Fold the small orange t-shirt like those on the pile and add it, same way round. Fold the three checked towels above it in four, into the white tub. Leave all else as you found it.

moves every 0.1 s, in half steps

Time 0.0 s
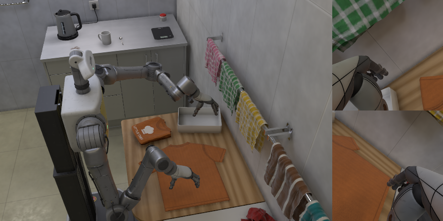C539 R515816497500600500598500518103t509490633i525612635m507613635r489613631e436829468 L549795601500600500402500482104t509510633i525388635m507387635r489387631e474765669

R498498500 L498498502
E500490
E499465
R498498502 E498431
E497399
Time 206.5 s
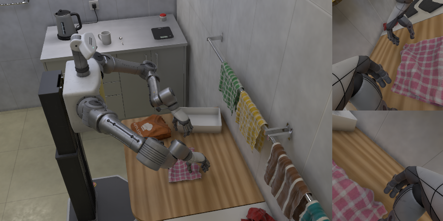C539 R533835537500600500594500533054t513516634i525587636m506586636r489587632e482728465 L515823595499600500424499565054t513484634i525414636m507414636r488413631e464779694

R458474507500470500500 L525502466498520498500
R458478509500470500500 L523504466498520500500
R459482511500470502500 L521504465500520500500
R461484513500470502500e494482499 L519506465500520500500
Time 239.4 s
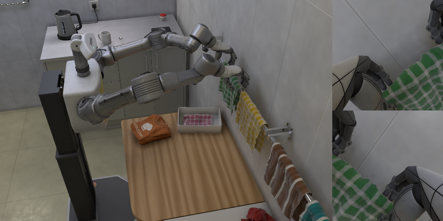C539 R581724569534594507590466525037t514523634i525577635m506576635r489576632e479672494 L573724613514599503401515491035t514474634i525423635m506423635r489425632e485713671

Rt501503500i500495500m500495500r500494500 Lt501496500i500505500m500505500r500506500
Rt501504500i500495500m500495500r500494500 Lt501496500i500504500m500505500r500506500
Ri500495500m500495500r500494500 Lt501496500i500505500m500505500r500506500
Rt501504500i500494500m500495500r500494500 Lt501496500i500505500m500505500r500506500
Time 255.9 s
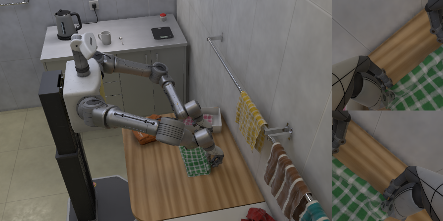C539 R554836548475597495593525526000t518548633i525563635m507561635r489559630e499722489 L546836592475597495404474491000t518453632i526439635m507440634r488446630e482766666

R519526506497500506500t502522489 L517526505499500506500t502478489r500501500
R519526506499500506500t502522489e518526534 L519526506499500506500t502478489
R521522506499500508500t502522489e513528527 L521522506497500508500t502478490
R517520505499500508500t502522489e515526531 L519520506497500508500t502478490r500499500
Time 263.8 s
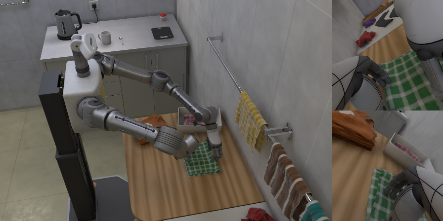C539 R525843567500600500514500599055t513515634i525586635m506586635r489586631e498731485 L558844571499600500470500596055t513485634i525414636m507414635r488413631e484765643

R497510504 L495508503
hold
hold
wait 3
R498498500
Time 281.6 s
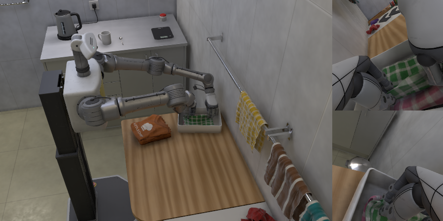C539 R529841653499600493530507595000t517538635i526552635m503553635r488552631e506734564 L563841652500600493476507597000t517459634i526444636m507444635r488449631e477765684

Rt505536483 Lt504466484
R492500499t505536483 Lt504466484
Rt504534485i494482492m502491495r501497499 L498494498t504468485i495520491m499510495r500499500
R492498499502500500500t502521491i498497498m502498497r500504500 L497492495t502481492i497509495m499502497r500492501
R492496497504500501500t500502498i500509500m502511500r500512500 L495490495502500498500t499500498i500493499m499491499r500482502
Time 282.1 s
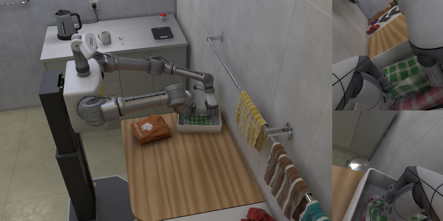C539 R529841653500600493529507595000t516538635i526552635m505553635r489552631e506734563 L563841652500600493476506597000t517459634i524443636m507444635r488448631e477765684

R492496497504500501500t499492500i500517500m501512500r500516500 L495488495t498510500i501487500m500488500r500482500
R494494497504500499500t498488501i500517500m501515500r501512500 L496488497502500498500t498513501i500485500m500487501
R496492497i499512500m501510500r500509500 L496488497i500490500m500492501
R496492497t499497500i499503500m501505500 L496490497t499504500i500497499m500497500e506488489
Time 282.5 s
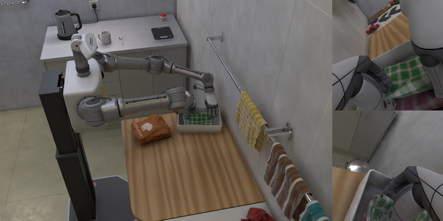C539 R528840653500600495529504596024t515530634i525572636m506571635r489569631e507736560 L563839652500600495476505597025t515469634i525428636m506429635r488429632e476764686

R498492500r500502500 L494490497502500500500t500500501i500501500e508490489
R498492500502500500500i500498500m500499500 L496490499t500499500m500501500
R498492500 L496490501
R498492500 L496490501
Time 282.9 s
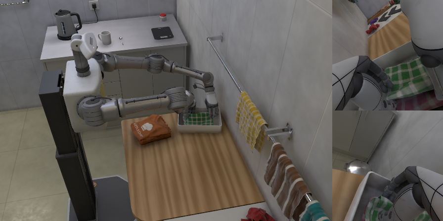C539 R528838653500600496529504596024t515530634i525571635m507571635r489571631e507736560 L563838652500600495476504597024t515469634i525429636m506429635r488429632e477762687

R498492500 L496490501502500498500
R496492499 L496490501
R496494499502500500500
R498496498
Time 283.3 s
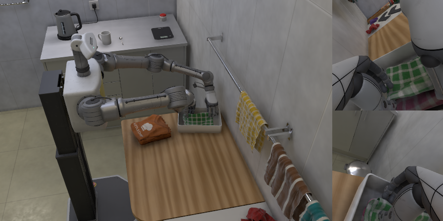C539 R528837654500600496529504596024t515530634i525570635m507570635r489571631e507735560 L563837653501600496476504597024t515469634i525429636m506429635r488429632e476762688

hold
hold
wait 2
R497498495 L495496495
R495498493 L495496493
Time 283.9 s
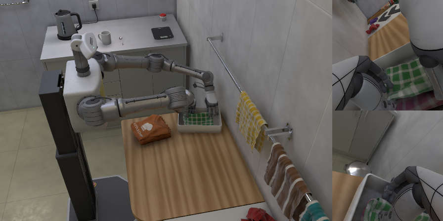C539 R528837654500600497529503596024t515530634i525570635m507570635r489571631e507735560 L562837652501600496476504597024t515469634i525429636m506429635r488429632e476762688

hold
hold
hold
R498494500 L496494499
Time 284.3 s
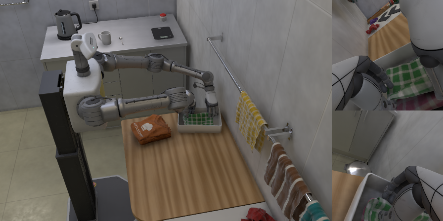C539 R528837653499600497529503596024t515530634i525570635m507570635r489571631e507735559 L562837652501600496476504597024t515469634i525429636m506429635r488429632e476762688

R500490500 L496490499
R500486500 L496484501
R500482502 L495482503
R500476502498500498500 L495478503500498502500
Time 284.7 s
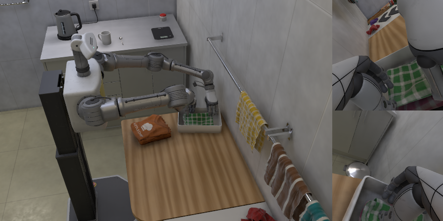C539 R529835654500600497529503596024t515530634i525570635m507570635r489571631e507733560 L562835653501600496476504597024t515469634i525429636m506429635r488429632e476761689

R498474502 L496474501
R498472500 L496472499
R496472497 L496472499
R497472495 L494472497
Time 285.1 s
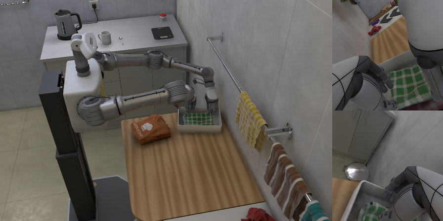C539 R529829655501600496529503596024t515530634i525570635m507570635r489571631e506727561 L562829653500600496475504597024t515469634i525429636m506429635r488429632e475758692

R496474497 L494472497
R494476497 L494474497
R496478497 L496476499
R496482497 L496480497
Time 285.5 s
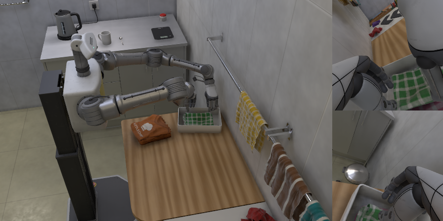C539 R529824655501600496529503596024t515530634i525570635m507570635r489571631e506723561 L562824653500600496475504597024t515469634i525429636m506429635r488429632e475756694

R497488495 L496486497
R497492495 L496492497
R496496497
hold
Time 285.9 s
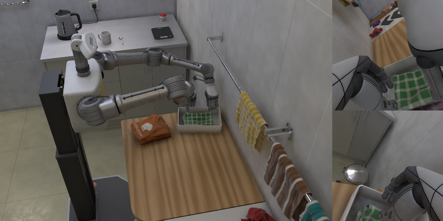C539 R528823654500600496529503596024t515530634i525570635m507570635r489571631e506721561 L562823653500600496475504597024t515469634i525429636m506429635r488429632e474755695

hold
B500499500
B500492500
B500479500
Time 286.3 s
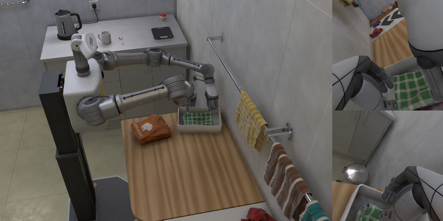C539 R528823654500600496529504596024t515530634i525570635m507570635r489571631e506721560 L562823653500600496475504597024t515469634i525429636m506429635r488429632e475755693

B500464501
B500452501
B500443500
B500439500
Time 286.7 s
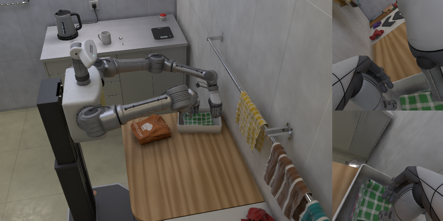C539 R533823632500600496529503596024t515530634i525570635m507570635r489571631e510721541 L566823630500600496475504597024t515469634i525429636m506429635r488429632e478755675

B500439501
B500444501
B500452500
B500464500
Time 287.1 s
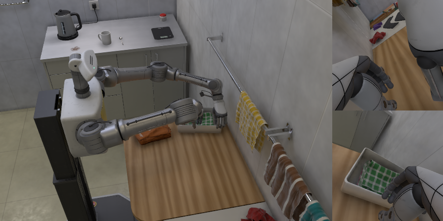C539 R536823612500600497529503596024t515530634i525570635m507570635r489571631e514721519 L569823611500600496475503597024t515469634i525429636m506429635r488429632e482755653

B500478500
hold
L495498507
hold
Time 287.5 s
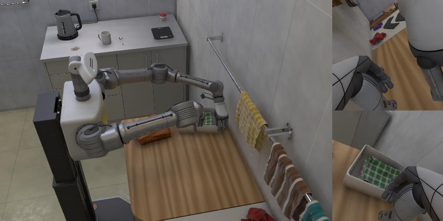C539 R537823607500600496529503596024t515530634i525570635m507570635r489571631e515721513 L570823606500600496475503597024t515469634i525429636m506429635r488429632e483755647

hold
hold
hold
hold
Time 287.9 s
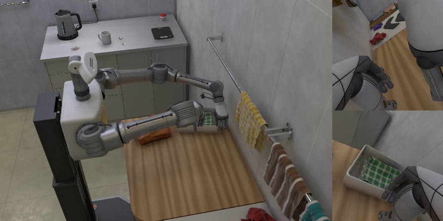C539 R537823607500600496529503596024t515530634i525570635m507570635r489571631e515721513 L570823606500600496475504597024t515469634i525429636m506429635r488429632e483755647

hold
hold
hold
R497494485502502498500t500499500i500502500m500502500r500502500 L491494492500496500500t500501500i500499500m500499500r500499500
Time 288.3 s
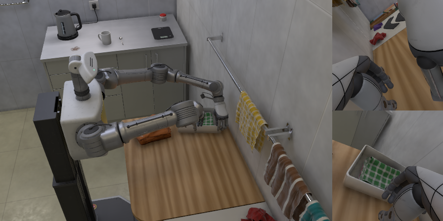C539 R537823607501600496529503596024t515530634i525571635m507570635r489571631e515721513 L570823606500600496474504597024t515469634i525429636m506429635r488429632e483755647

R493488470504502499500t499495500i500505500m500505500r500505500 L486488489500492500500t499505500i500495500m500495500r500495500
R492482454506504499500t499492500i500508500m500508500r500508500 L479482484500488498500t499508500i500492500m500492500r500492500
R491478441506506499500t498490500i500510500m500510500r500510500 L473478481498484498500t498510500i500490500m500490500r500490500
R491472431509508498500t499491500i500509500m500509500r500509500 L468474476496480497500t498509500i500491500m500491500r500490500
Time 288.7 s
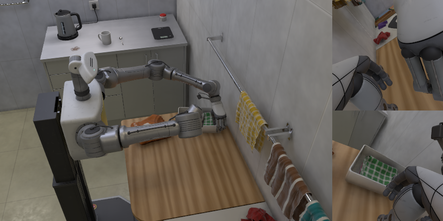C539 R536819598502600501532499595043t514521634i525580635m507580635r489581631e518724499 L566820603501600496465505594043t514478634i525420636m506420635r488419632e479754655

R490468423511508498500m500506500 L469470472496478497500m500494500
R493466419511508498500 L467466469498478498500
R497466420511508498500 L469464468496478497500
R500464425511508498500 L473464469496478497500e486474522
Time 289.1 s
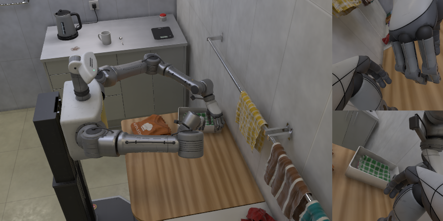C539 R535812582505600509538490592051t513517634i525584635m507585635r489585631e519728476 L560813597504600494450507587051t513482634i525416636m507416635r488414632e472749664

R504464425511508498500 L477464469496476499500e489472516
R507460428509512498500 L480460466496476497500e494476511
R509460428507516497500 L482460464495478495500e494484509
R513458429505518497500 L483456462495480495500
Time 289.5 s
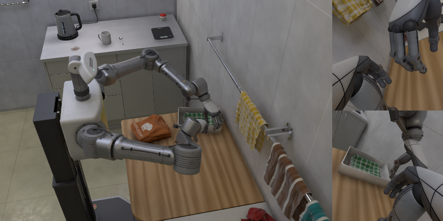C539 R538804567508599514547484587051t513517634i525584635m507585635r489585631e515728457 L557805590508599493437511577051t513483634i525416636m507416635r488414632e470743667

R515456432505518497500e475476436 L485454461495478495500
R517456432505518497500 L485454459495478495500
R521454433505518497500 L488454457495478495500
R523452433503518496500 L488450457497478495500
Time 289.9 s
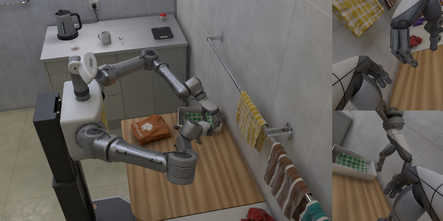C539 R541795555512598516556480580051t513517634i525584635m507585635r489585631e509723442 L555797582512599491427515567051t513483634i525416636m507416635r488414632e469744668

R523450433503518496500 L488448455497478495500
R522450435505518497500 L490446455495478495500
R524450437505518495500 L492446456495478495500
R523448441505518495500e467470461 L494446456497480495500
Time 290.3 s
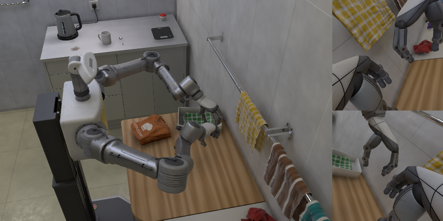C539 R547785541517597518565475572051t513517634i525584635m507585635r489585631e501718431 L553786573517598490418519554051t513483634i525416636m507415635r488414632e472745664

R525444442505520497500 L494444458497480495500
R522444445505520497500 L495442460497478493500
R522444447503518496500 L495442462497478493500
R521442451503518496500 L498440465497480495500
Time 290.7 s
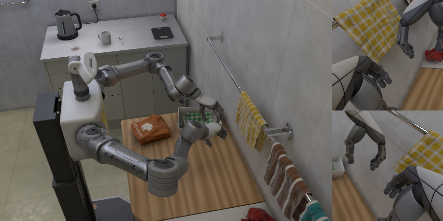C539 R553772528523596518575471560051t513517634i525584635m507585635r489585631e494712423 L553772564523597491411524538051t513483634i525416636m507415635r488414632e478744658

R521438453503518496500 L500438467497480495500e529474463
R518436457503516496500 L503436472499482496500e530464461
R518432457501514496500 L503432472499484496500e530458459
R518428457500514498500 L505426472498484498500
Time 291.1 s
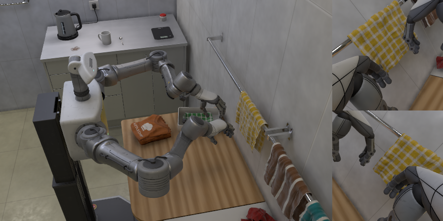C539 R558759518527595517580468550051t513517634i525584635m507585635r489585631e486705418 L555759557526596493407527526051t513483634i525416636m507415635r488414632e484737650

R518424457500514498500 L507422475500484498500
R516420458500512498500 L508420477500484498500
R516418460498512498500e472462495 L508420477500484498500
R517418463498514498500e478464500 L510420478500484498500
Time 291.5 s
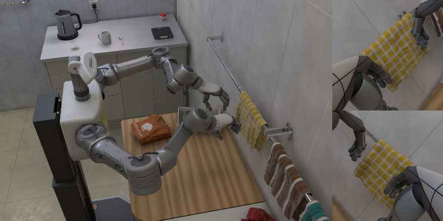C539 R562743509529594515584467543051t513517634i525584635m507585635r489585631e479698415 L557743552527596496405528515051t513483634i525416636m507415635r488414632e489726641

R518418467500514498500e481468503 L512418480501484496500
R518420471500512498500 L514420482499484496500
R519424475500512498500 L515424485499484496500
R522428480500514498500 L515430485500486498500e506450454
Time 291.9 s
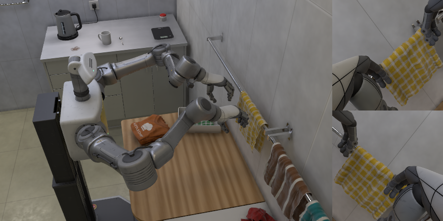C539 R566729503531594513587466536051t513517634i525584635m507585635r489585631e475692415 L560728548529596499405529505051t513483634i525416636m507415635r488414632e491715631

R523434486498514500500 L517434487500486498500e505452454
R526440493498512502500 L522440492500486500500e502456456
R535444500497510506500 L527446495499488504500e503464452
R550450505494506511500 L543450498500492508500
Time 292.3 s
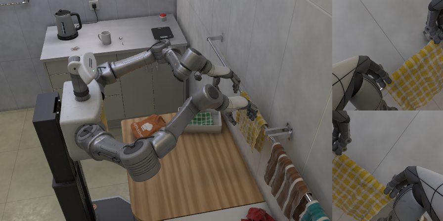C539 R574715500529595509591470528051t513517634i525584635m507585635r489585631e477687420 L566715546527596502404527495051t513483634i525416636m507415635r488414632e492705622

R563454510493504515500 L558454503500494510500
R567460512493504513500 L566462508500494510500
R563468512494504511500 L562470507500496510500
R547476511494502509500 L546478506501496506500
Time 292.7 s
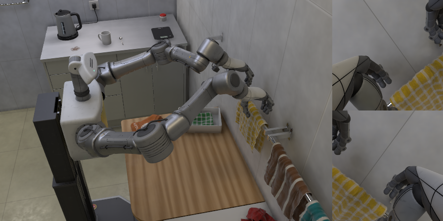C539 R588708502519598504594481527051t513517634i525584635m507585635r489585631e486681433 L580708547517598503402518492051t513483634i525416636m507415635r488414632e492699608

R531482508497502506500 L529484506502498502500
R513490507e517494528 L513490505
hold
hold
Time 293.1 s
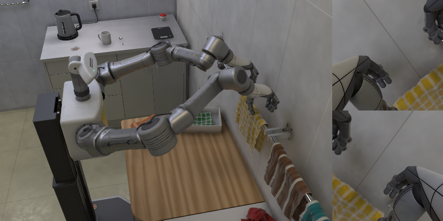C539 R591706503517598504595483526051t513517634i525584635m507585635r489585631e490679439 L583706547517598504402517491051t513483634i525416636m507415635r488414632e492697603

hold
hold
hold
R498498502 L497500504
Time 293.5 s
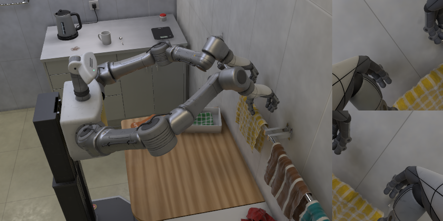C539 R591707503517598503595483526051t513517634i525584635m507585635r489585631e490680439 L583706547517598504402518491051t513483634i525416636m507415635r488414632e492698603

R497498504 L497500506
L497500506
hold
hold
R498502502 L498502502
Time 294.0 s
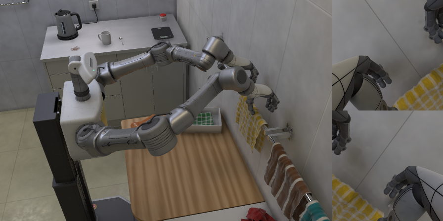C539 R591707503517598503595482526051t513517634i525584635m507585635r489585631e490680439 L583707548517598504402518491051t513483634i525416636m507415635r488414632e492698603

R498506502 L498506502
R499512504 L497512504
R499516504 L497516504
R499520504498500500500 L499520504498500502500
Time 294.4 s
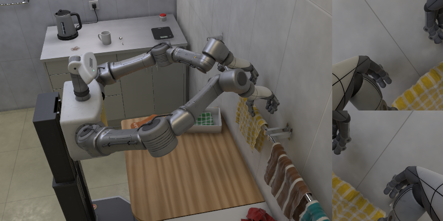C539 R592709503517598504595482526051t513517634i525584635m507585635r489585631e490681439 L583709547518598504402518491051t513483634i525416636m507415635r488414632e493699604

R500522502 L502524502
R502524502 L500524502
R502524502 L500526502
R502524502 L500524502
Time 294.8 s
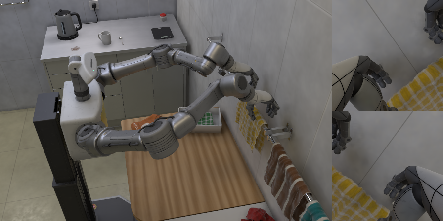C539 R592714503517598503595483526051t513517634i525584635m507585635r489585631e491683438 L584714547517599503402517491051t513483634i525416636m507415635r488414632e494703605

R500524502 L500524502
R500524502 L500524502e504514499
R502524502 L501524504e502510502
R501522504 L501522504e505512497
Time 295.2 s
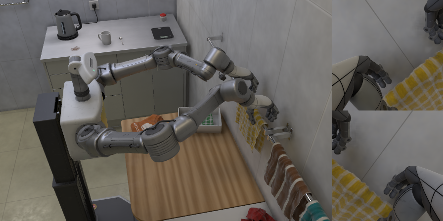C539 R593720503517598503595483526051t513517634i525584635m507585635r489585631e492685437 L585720547517599503402517491051t513483634i525416636m507415635r488414632e494705607

R499518504 L499518504
R498512502 L498514502
R498508502e507500507 L498508502
hold
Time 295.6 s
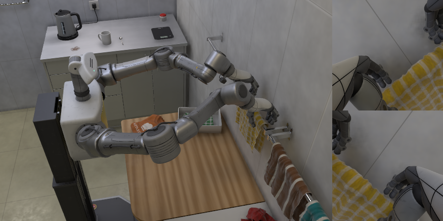C539 R594724503517598503595483526051t513517634i525584635m507585635r489585631e492686437 L586724548517599503402517491051t513483634i525416636m507415635r488414632e495707607

L495500503
hold
hold
R498498502
hold
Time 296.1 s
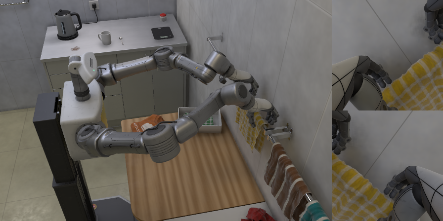C539 R594724503517598503595483526051t513517634i525584635m507585635r489585631e492686437 L586724548517599503402517491051t513483634i525416636m507415635r488414632e495708608

hold
L495496503
hold
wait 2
Rt501505500i500496500m500497500r500497500 Lt501495500i500504500m500504500r500504500
